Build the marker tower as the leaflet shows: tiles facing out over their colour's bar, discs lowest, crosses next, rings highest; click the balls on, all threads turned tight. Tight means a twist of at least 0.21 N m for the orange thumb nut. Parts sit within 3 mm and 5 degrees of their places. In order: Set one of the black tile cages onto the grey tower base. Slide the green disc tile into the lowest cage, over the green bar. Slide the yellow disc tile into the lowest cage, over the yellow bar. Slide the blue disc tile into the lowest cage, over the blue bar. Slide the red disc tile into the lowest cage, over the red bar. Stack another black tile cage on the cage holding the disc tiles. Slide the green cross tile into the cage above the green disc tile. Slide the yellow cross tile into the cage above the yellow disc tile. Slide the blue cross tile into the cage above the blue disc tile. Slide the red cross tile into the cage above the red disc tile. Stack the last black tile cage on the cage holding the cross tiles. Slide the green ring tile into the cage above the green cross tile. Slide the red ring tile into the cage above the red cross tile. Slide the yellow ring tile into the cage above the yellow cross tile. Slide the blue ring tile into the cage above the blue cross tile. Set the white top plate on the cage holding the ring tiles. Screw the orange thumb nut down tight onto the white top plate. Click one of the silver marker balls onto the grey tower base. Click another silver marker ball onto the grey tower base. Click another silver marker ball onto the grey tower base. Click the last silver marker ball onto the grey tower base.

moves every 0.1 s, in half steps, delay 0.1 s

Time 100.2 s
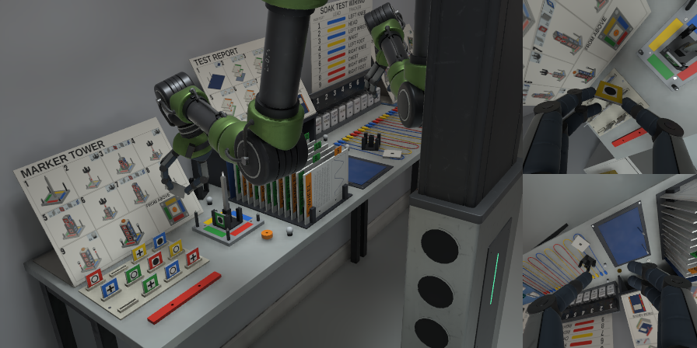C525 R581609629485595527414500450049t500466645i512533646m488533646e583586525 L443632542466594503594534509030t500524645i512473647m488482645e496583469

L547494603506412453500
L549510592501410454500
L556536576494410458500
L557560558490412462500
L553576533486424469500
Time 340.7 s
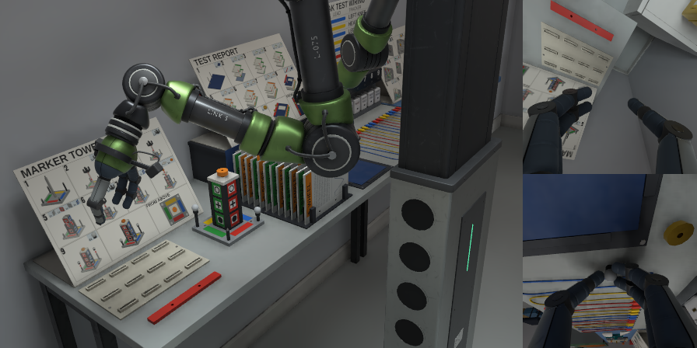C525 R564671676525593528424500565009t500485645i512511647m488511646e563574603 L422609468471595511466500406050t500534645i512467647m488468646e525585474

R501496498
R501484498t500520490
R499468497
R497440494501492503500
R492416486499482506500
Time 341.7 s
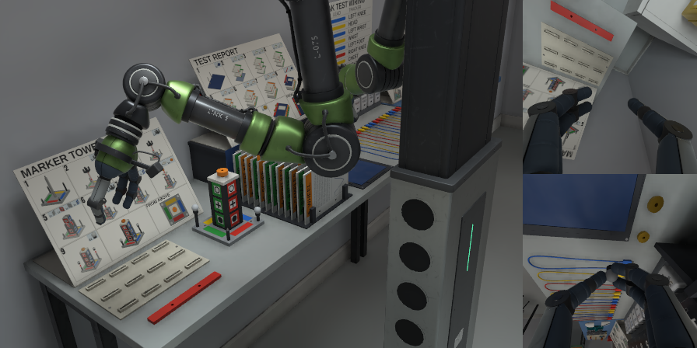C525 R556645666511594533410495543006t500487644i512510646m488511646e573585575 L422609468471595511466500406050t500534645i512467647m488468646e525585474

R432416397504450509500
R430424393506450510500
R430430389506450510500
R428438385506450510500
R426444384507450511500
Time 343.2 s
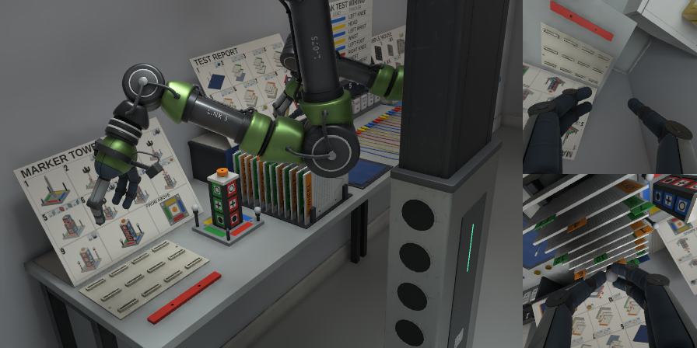C525 R505616590456585528423480440006t500487644i512510646m488511646e598585558 L422609468471595511466500406050t500534645i512467647m488468646e525585474

R423524373506460501500
R425530374505464499500
R426542375505466496500
R428550376505470491500
R431564382506472490500
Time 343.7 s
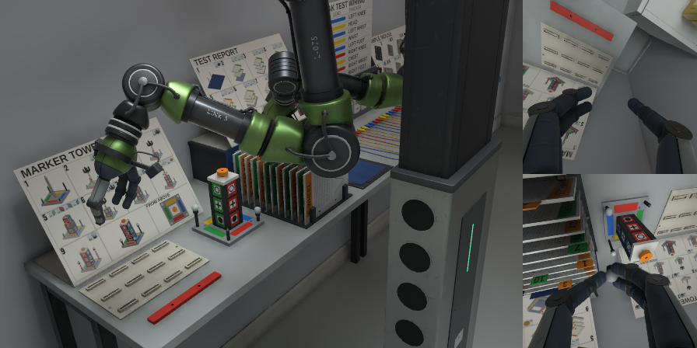C525 R488622563451585520442485420006t500487644i512510646m488511646e585587560 L422609468471595511466500406050t500534645i512467647m488468646e525585474

R435576389505476487500
R436592403503478483500
R438604419504482481500
R446608441502486480500
R457604462504492481500
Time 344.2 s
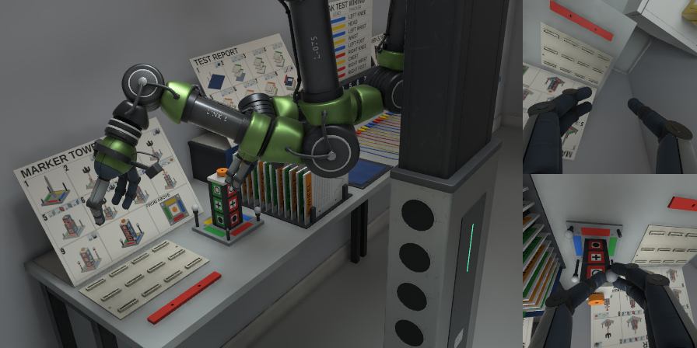C525 R473641541458589516454495411006t500487644i512510646m488511646e565585551 L422609468471595511466500406050t500534645i512467647m488468646e525585474

R471582481502496485500
R485556494501498489500
R496528500
hold
hold
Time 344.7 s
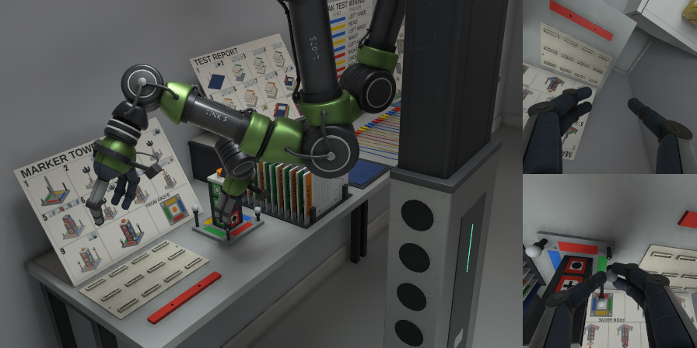C525 R468656537466593517457500410006t500487644i512510646m488511646e555582547 L422610468471595511466500406050t500534645i512467647m488468646e525585474

hold
R502500501
hold
hold
hold
hold
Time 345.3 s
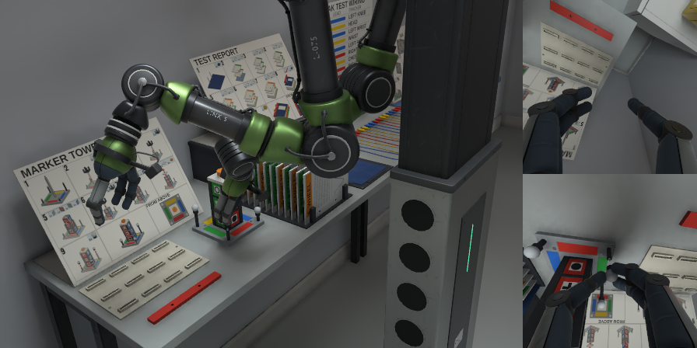C525 R468656537466593516457500410006t500487644i512510646m488511646e555582547 L422610468471595511466501406050t500534645i512467647m488468646e525585474

hold
R504508500497498501500
R505516503495498501500
R505522503495498501500
R503520502
R503516499
R503514499
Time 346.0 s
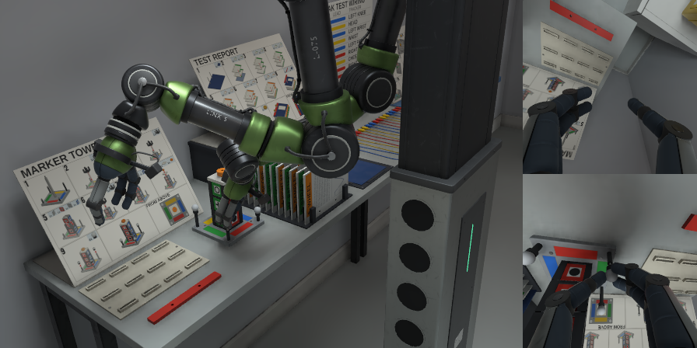C525 R468660538466593514458498409006t500487644i512510646m488511646e555582547 L422610468471595511466500406050t500534645i512467647m488468646e525585474

R502512501
R500512500
R499516502
R499518502
hold
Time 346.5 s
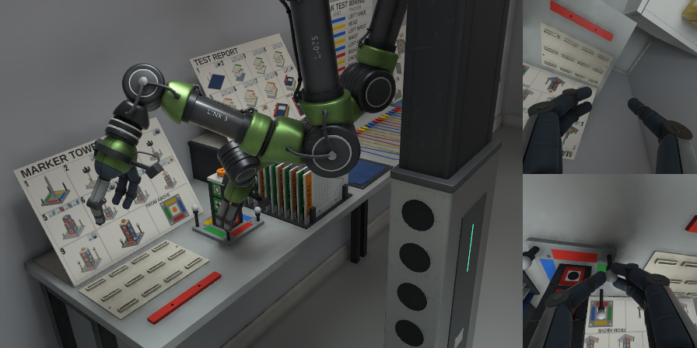C525 R468662538465593514458498409006t500487644i512510645m488510646e554582547 L422609468471595511465500406050t500534645i512467647m488468646e525585474

hold
hold
R500508500
R502502501
R502494501
R502490501
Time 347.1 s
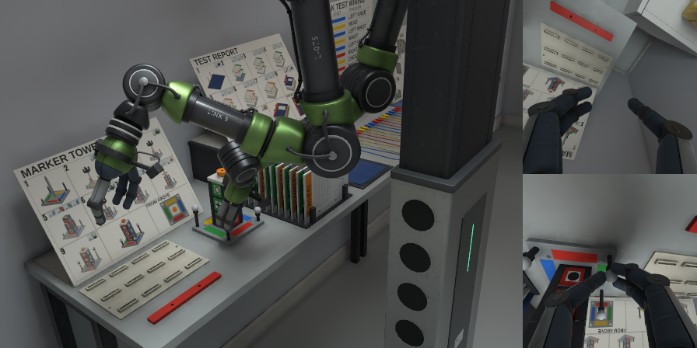C525 R468661538466593514458498409006t500487644i512510645m488510646e555582547 L422610468471595511466500406050t500534645i512467647m488468646e525586474

R502490501
R503490499
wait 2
Rt500515493i500487494m500488494
Rt500505498i500495498m500496498
Rt500499500i500501500m500501500
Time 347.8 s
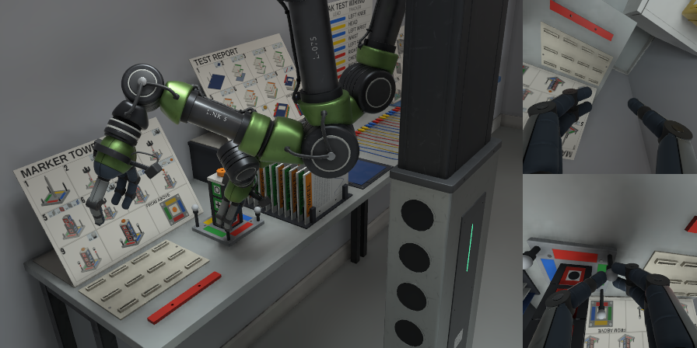C525 R468661538466593514458498409006t500488644i512511646m488511646e555582547 L422609468471595511466500406050t500534645i512467647m488468646e525586474

Rt500498500i500502500m500502500
Rt500497500i500503499m500504500
Rt500496500i500504499m500505500
Rt500494501i500507500m500507501
hold
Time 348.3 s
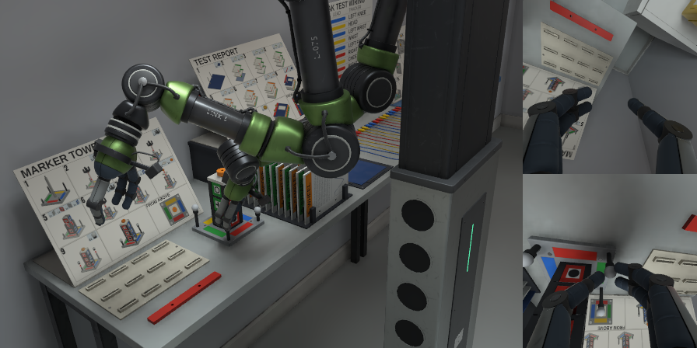C525 R468660538465593514458497409016t500483644i512516646m488516646e555582547 L422610468471595511466501406050t500534645i512467647m488468646e525585474

Ri500504501
Rm500502500
R504496500
R502484501m500501500
R503468499500498500500
R508450498500490500500
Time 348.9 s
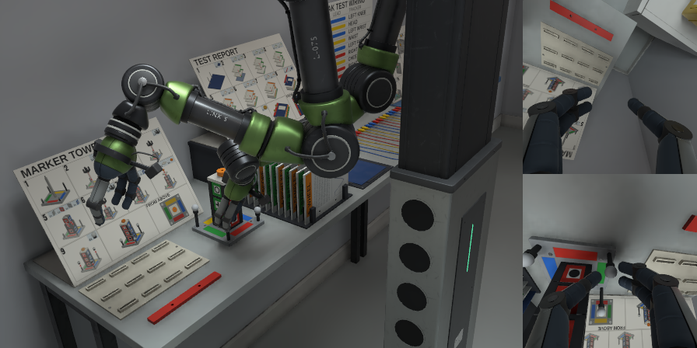C525 R468659538466593514458498409023t500480645i512520647m488519647e556583548 L422610468471595511466500406050t500534645i512467647m488468646e525585474

R520438498500476500500
R541426496500456500500
R564416493500436500500
R586410491500420500500
R598410489502412501500
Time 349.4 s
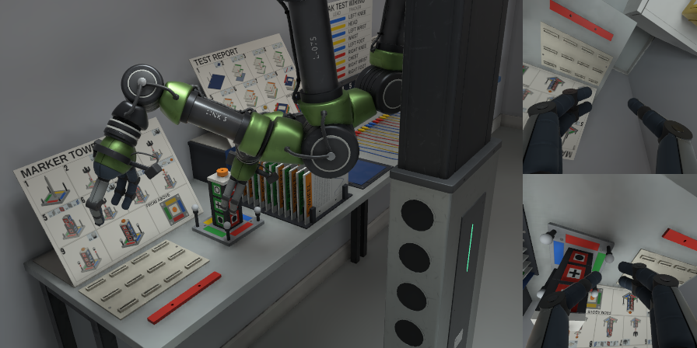C525 R475644536464593503486497401023t500480645i512520647m488519647e574586555 L422610468471595511466501406050t500534645i512467647m488468646e525585474

R596418490501418503500
R581430491501430503500
R559448494500450500500
R538464494500468500500
R519480495500482500500
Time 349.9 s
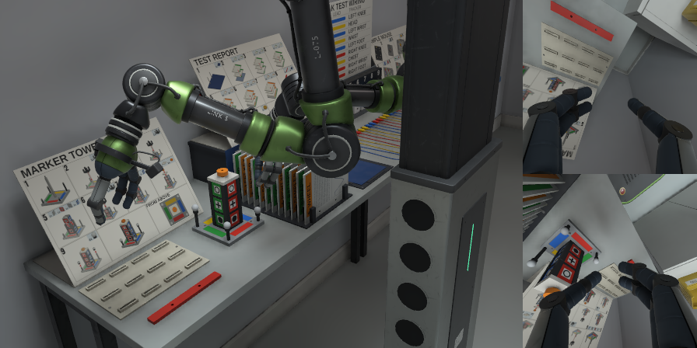C525 R493628534467593484538498407023t500480645i512520647m488520647e595586565 L422609468471595511466500406050t500534645i512467647m488468646e525585474

R508492498
hold
hold
hold
hold
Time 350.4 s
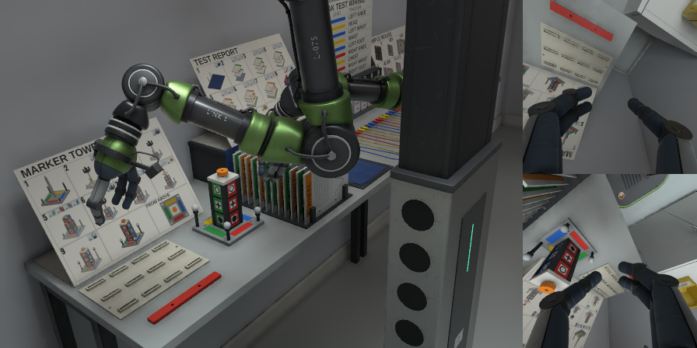C525 R494626534468593482543498410023t500480645i512520647m488520647e596585566 L422609468471595511466500406050t500534645i512467647m488468646e525585474

hold
hold
R503500499
hold
hold
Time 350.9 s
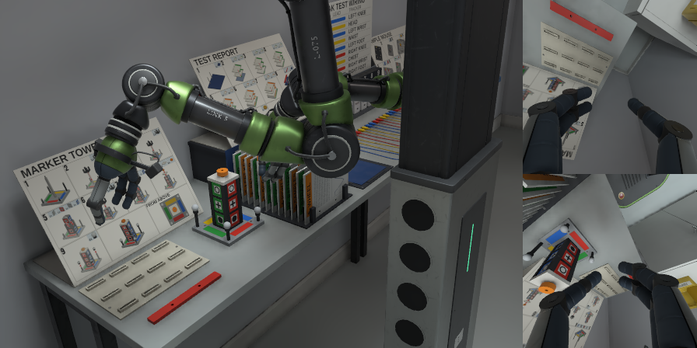C525 R494626534468593482543498410023t500480645i512520647m488520647e596585566 L422609468471595511466500406050t500534645i512467647m488468646e525585474

R502500501
done
